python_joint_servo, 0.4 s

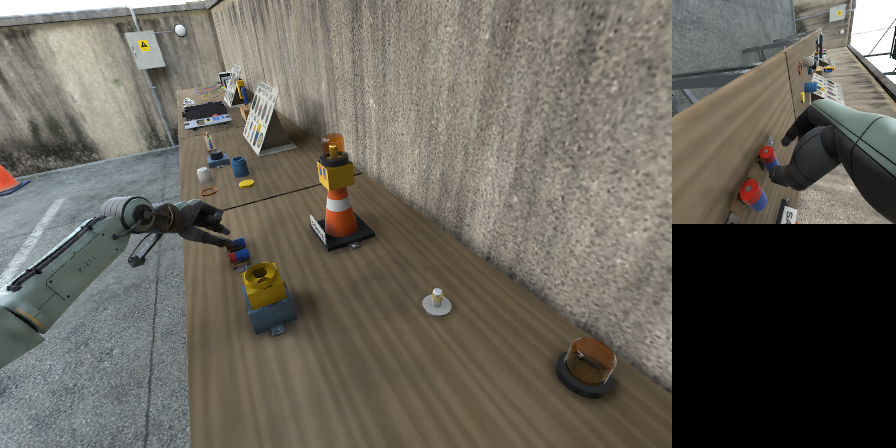R joints -62 2 96 -6 -43 -52, 387 497 48, 70 13 -71, -18 98 0, 23, tips 20 28 149, 20 87 150, 8 52 89, -13 49 80. Torso joints 763. Base. Camera 559 -261 503, 14 84 -53, 97 -22 -9
arm.servo_j([-1.087, 0.034, 1.683, -0.106, -0.749, -0.901])
arm.gripper.move(0.023)
arm.move_thumb(0.020, 0.028, 0.149)
arm.move_index(0.020, 0.087, 0.150)
arm.move_middle(0.008, 0.052, 0.089)
arm.move_ring(-0.013, 0.049, 0.080)
torso.move(0.763)
base.move(0.000, 0.000, 0.000)

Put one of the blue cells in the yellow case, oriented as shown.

arm.servo_j([-1.083, 0.034, 1.621, -0.097, -0.688, -0.911])
arm.gripper.move(0.013)
arm.move_thumb(0.020, 0.035, 0.149)
arm.move_index(0.020, 0.082, 0.150)
arm.move_middle(0.008, 0.052, 0.090)
